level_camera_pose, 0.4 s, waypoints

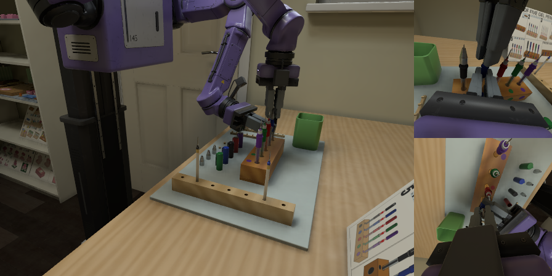R 177 191 663, 0 100 0, -100 0 -1, 12. L 173 238 666, 74 21 -64, -65 0 -76, 12. Base. Camera 333, 1 37 93, 100 -2 0
R544548416500600500400500499012 L543560417574521436435500424012 B500500500

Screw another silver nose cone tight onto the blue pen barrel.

R544548416500600500401500515027 L543560416574521436435500424000
